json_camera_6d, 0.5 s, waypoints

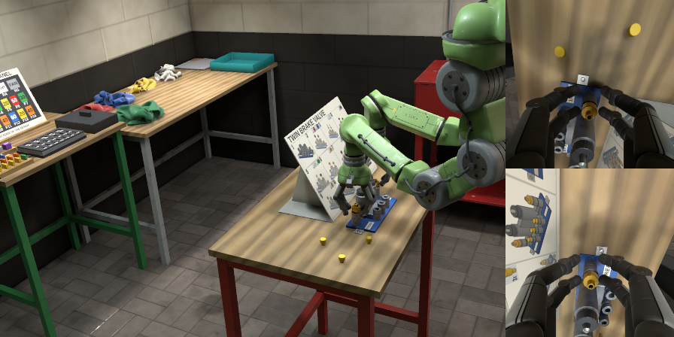R 401 34 1822, 9 91 41, 93 7 -37, 26, tips 18 -21 147, 18 21 147, -18 22 147, -18 -21 146. L 301 120 1654, 8 91 41, -93 -8 35, 30, tips 19 23 146, 18 -23 147, -18 -22 147, -18 22 147. Base. Camera 882, -9 -91 -41
{"right": {"position": [0.401, 0.034, 1.822], "rotation": [0.362, -0.411, 0.836, 0.928, 0.071, -0.367], "gripper": 0.026, "thumb": [0.018, -0.021, 0.147], "index": [0.018, 0.021, 0.147], "middle": [-0.018, 0.022, 0.147], "ring": [-0.018, -0.021, 0.146]}, "left": {"position": [0.301, 0.120, 1.654], "rotation": [-0.353, 0.414, -0.839, -0.932, -0.077, 0.354], "gripper": 0.030, "thumb": [0.019, 0.023, 0.146], "index": [0.018, -0.023, 0.147], "middle": [-0.018, -0.022, 0.147], "ring": [-0.018, 0.022, 0.147]}, "base": [0.000, 0.000, 0.000]}

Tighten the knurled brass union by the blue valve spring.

{"right": {"position": [0.389, 0.035, 1.822], "rotation": [-0.314, -0.361, 0.878, 0.945, -0.206, 0.254], "gripper": 0.005, "thumb": [0.018, -0.009, 0.144], "index": [0.018, 0.007, 0.143], "middle": [-0.018, 0.007, 0.142], "ring": [-0.018, -0.007, 0.143]}, "left": {"position": [0.313, 0.119, 1.653], "rotation": [0.315, 0.371, -0.874, -0.945, 0.206, -0.254], "gripper": 0.014, "thumb": [0.019, 0.014, 0.146], "index": [0.018, -0.015, 0.147], "middle": [-0.018, -0.020, 0.147], "ring": [-0.018, 0.019, 0.146]}, "base": [0.000, 0.000, 0.000]}
